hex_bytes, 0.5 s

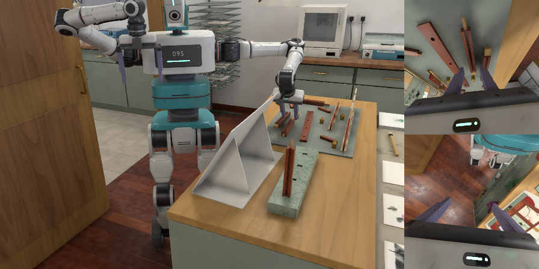R -240 334 1244, 0 100 0, 100 0 5, 128. L 395 585 1445, 24 85 47, -89 0 45, 46. Base. Camera 663, -1 42 91, 100 3 0

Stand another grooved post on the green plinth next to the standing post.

8008008008008008000009478269ED7F07F47ECF41800800800
